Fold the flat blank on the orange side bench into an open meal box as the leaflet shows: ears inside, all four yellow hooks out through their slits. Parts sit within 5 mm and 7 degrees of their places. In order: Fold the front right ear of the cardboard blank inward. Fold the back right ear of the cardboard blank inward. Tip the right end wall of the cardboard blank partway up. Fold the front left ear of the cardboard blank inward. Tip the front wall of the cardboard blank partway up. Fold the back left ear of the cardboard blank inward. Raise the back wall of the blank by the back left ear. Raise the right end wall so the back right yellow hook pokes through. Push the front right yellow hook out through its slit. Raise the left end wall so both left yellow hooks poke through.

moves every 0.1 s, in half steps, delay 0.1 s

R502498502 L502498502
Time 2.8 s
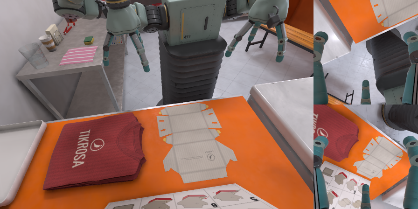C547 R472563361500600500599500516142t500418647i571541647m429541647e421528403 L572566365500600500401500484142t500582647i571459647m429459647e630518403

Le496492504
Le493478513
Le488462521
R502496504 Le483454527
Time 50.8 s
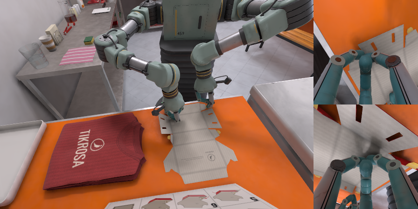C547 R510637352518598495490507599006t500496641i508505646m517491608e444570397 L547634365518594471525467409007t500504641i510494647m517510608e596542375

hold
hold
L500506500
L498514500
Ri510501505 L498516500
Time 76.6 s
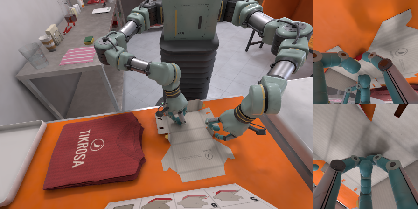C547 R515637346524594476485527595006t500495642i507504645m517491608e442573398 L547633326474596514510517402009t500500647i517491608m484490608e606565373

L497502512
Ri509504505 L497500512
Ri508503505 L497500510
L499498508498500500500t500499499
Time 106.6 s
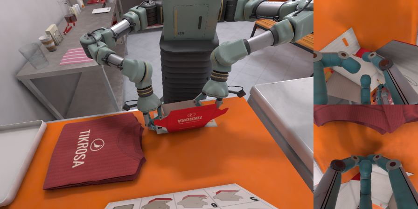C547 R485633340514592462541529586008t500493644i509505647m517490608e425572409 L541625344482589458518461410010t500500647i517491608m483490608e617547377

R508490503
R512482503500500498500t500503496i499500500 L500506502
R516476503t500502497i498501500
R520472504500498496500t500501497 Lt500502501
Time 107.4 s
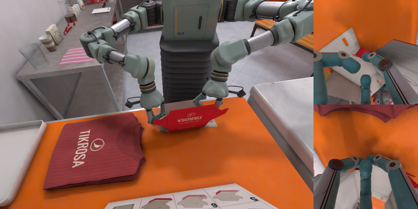C547 R489628340516591463541528587006t500496639i508506647m517490608e426570408 L541625344482589458518461410010t500500647i517491608m483490608e617547377

Rt500500502
Rt500500502
R502496502502500500500
R504494504504502502500
R507490507508504503500
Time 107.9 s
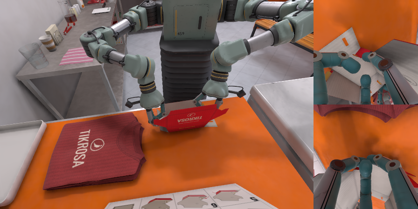C547 R489628340516591463541528587006t500496641i509506647m517490608e426569408 L541625344482589458518461410010t500500647i517491608m483490608e617547377

R511488507
R514488505504502500500 Lt500501500
R514490503
R514490503
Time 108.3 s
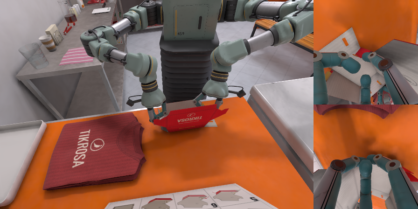C547 R491626341514593466542526587006t500496641i509505647m517490608e428568406 L541625343482589458518461410010t500500647i517491608m483490608e617547377

R514490503500500498500
R514490503 Lt500500501
R512492503
R512492503
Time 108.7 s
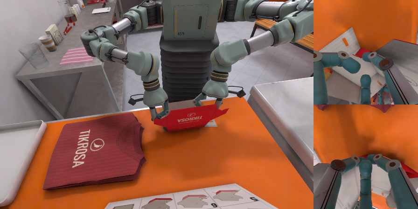C547 R493625341515593466542525587007t500496641i509505647m517490608e429567406 L541625343482589458518461410010t500501646i517491608m483490608e617547377

R512494503i497500498
R512494503i496501498
Ri495501497
Ri494501497
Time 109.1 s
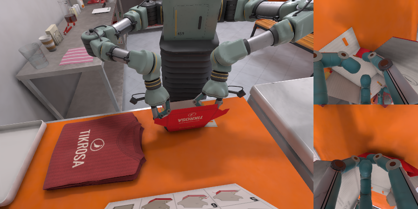C547 R494625342515593466542525587007t500496641i510505647m517490608e430567405 L541625343482589458518461410010t500500647i517491608m483490608e617547377

Ri494501498
hold
R502498500i494500499
Ri495499500
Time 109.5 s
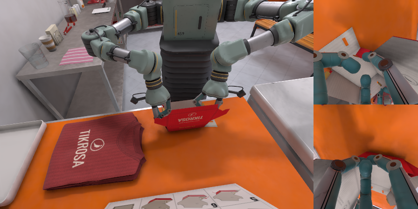C547 R495624342515593466542525587006t500496641i508506646m517490608e430567405 L541625343482589458518461410010t500500647i517491608m483490608e617547377

Ri495498500
Ri496498499 Lt500499500
Ri497497498
Ri498498496
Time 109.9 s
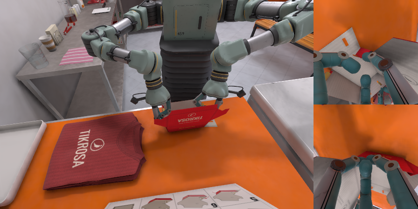C547 R495624341515593466542525587006t500495642i508505648m517490608e430567405 L541625343482589458518461410010t500500647i517491608m483490608e617547377

R500498502i499499497
R494494501i500500499
R488490501
R486480503
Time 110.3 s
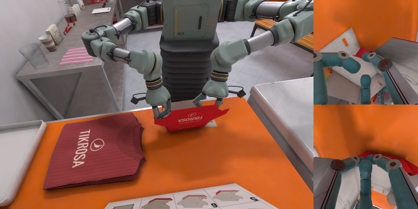C547 R495624341515593466542525587006t500496641i509505646m517490608e430567405 L541625343482589458518461410010t500500647i517491608m483490608e617547377

R489470505500498500500
R503462508502492500500 Lt500500499
R519460512506484501500i499500500
R547470516510476499500
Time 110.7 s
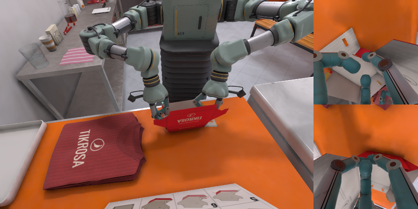C547 R493620342516593466540525588007t500496641i509505647m517490608e429563406 L541625343482589458518461410010t500500646i517491608m483490608e617547377

R570484523512470499500
R584504526512468499500
R586522528510470499500 Lt500499501
R574546525510472499500
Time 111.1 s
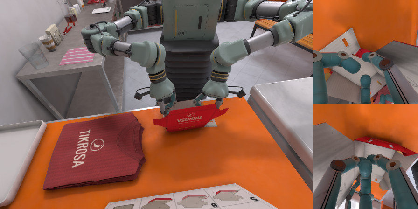C547 R504618346521595476525519595007t500496641i509506647m517490608e436562401 L541625343482589458518461410010t500500646i517491608m483490608e617547377

R560562522508474499500
R539566516508478499500
R523556508504484498500
R508538505502490498500
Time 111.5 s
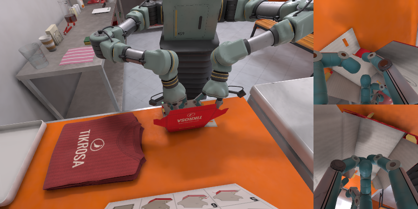C547 R514628349525596484511514598007t500496641i509506647m517490608e441569398 L541625343482589458518461410010t500499647i517491608m483490608e617547377

hold
Lt500501500
hold
hold
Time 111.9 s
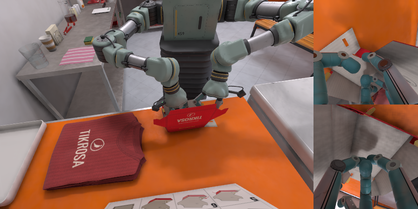C547 R515631349526596485508513599007t500496641i509506647m517490608e442570398 L541625343482589458518461410010t500500647i517491608m483490608e617547377

hold
hold
hold
R498504500
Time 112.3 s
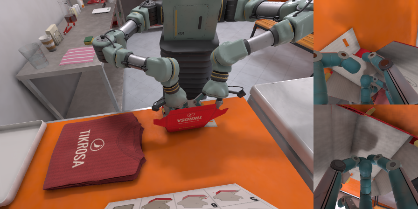C547 R515631349526596485508513599007t500496641i509506647m517490608e442570398 L541625343482589458518461410010t500500646i517491608m483490608e617547377

R498512500
R498518500
R498522502
R500522502500498500500
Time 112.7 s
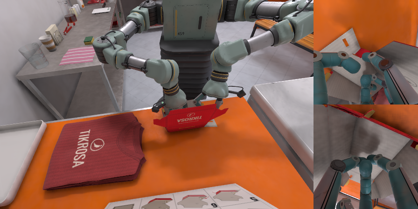C547 R514634349526596485508513599007t500496641i509506647m517490608e442571398 L541625343482589458518461410010t500500646i517491608m483490608e617547377

R500520502 Lt500500501
R500518500 L496504504
R500516502 L494504503
R500514502i500499500 L492504503
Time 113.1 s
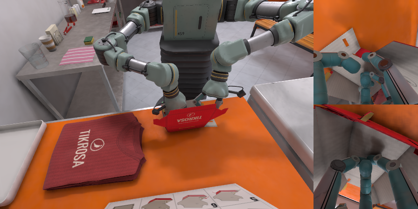C547 R514637349526595485508513599006t500496641i508505646m517490608e442574398 L541625344482589458518461410010t500500647i517491608m483490608e617547377

Ri502499501 L492504501
Ri503499503 L494500499t500499500
Ri505499504 L498492502
Ri507500505 L503482508t500499499
